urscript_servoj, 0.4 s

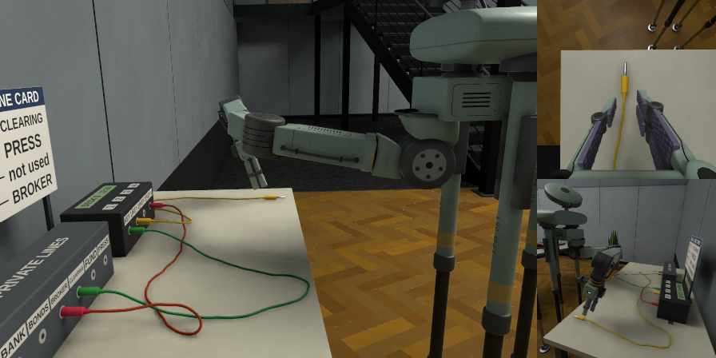R joints 7 98 88 73 65 97 98, 596 -425 66, -31 0 -95, 1 100 0, 32. Torso joints 618. Base. Camera 567 922 417, 0 -97 -25, -100 1 -2
servoj([0.1194, 1.7128, 1.5346, 1.2718, 1.1333, 1.6935, 1.7182])
rq_move(187)
set_torso([0.618])
set_base([0.000, 0.000, 0.0000])

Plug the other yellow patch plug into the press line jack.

servoj([0.1238, 1.6811, 1.5544, 1.3246, 1.1509, 1.6577, 1.6920])
set_base([0.000, 0.000, 0.0002])
